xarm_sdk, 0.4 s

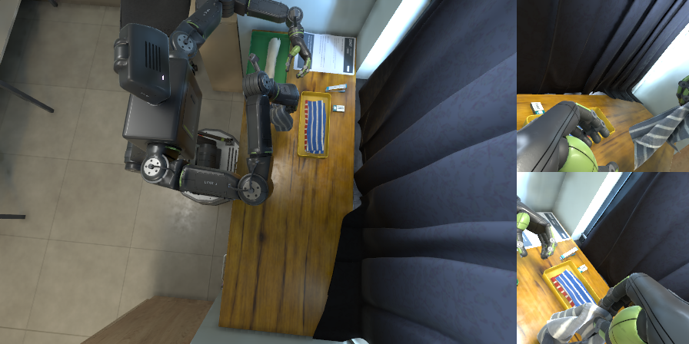R 423 71 1064, 0 -1 -100, 94 35 0, 0, tips 16 45 122, 21 58 126, 4 56 125, -13 51 122, -28 54 110. L 463 272 951, -41 -86 -32, -90 43 0, 34, tips 15 -22 124, 21 -71 125, 4 -72 125, -13 -72 122, -28 -74 109. Base. Camera 367 -360 1922, -2 20 -98, 100 8 0
right.set_servo_cartesian([423.4, 71.3, 1064.1, -179.8, 0.3, 110.3])
right.set_gripper_position(0)
right.move_thumb(16.5, 45.2, 121.9)
right.move_index(21.1, 58.3, 125.6)
right.move_middle(4.1, 56.5, 124.9)
right.move_ring(-12.9, 51.3, 121.9)
right.move_little(-28.0, 54.2, 109.5)
left.set_servo_cartesian([462.6, 271.9, 950.6, -179.8, -71.6, -115.6])
left.set_gripper_position(303)
left.move_thumb(14.7, -22.4, 124.0)
left.move_index(21.3, -71.5, 125.4)
left.move_middle(3.5, -71.7, 125.1)
left.move_ring(-12.9, -71.8, 121.8)
left.move_little(-27.5, -74.2, 109.1)
base.move(0.0, 0.0, 0.0)

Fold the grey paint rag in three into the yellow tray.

right.set_servo_cartesian([423.7, 74.7, 1079.5, -179.8, 0.3, 110.3])
right.move_thumb(17.3, 57.3, 116.5)
right.move_index(20.2, 45.4, 120.7)
right.move_middle(4.6, 52.5, 122.6)
right.move_ring(-12.9, 51.2, 121.9)
right.move_little(-27.9, 54.2, 109.5)
left.set_servo_cartesian([458.5, 244.0, 940.3, -185.6, -80.7, -114.4])
left.set_gripper_position(304)
left.move_thumb(14.8, -22.2, 124.0)
left.move_index(21.3, -71.1, 125.3)
left.move_middle(3.6, -71.2, 125.1)
left.move_ring(-12.9, -71.4, 121.7)
base.move(0.1, 0.0, 0.0)
